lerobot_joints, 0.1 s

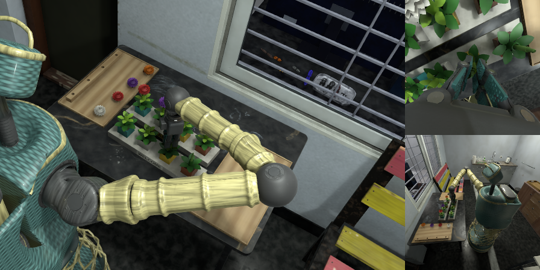R joints 128 59 51 135 100 74 -67, 519 -239 136, 0 0 -100, -71 -71 0, 12. Torso joints 534. Base. Camera -382 -664 1428, 60 20 -77, 48 -86 15
{"j1.pos": 128.4, "j2.pos": 59.5, "j3.pos": 51.2, "j4.pos": 135.0, "j5.pos": 100.3, "j6.pos": 73.8, "j7.pos": -67.3, "grip.pos": 11, "t1.pos": 533.7, "forward.pos": 0.0, "left.pos": 0.0, "turn_left.pos": 0.0}

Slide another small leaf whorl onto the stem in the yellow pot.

{"j1.pos": 128.2, "j2.pos": 59.5, "j3.pos": 51.1, "j4.pos": 135.0, "j5.pos": 100.0, "j6.pos": 73.7, "j7.pos": -67.2, "grip.pos": 6, "t1.pos": 533.1, "forward.pos": 0.0, "left.pos": 0.0, "turn_left.pos": 0.0}
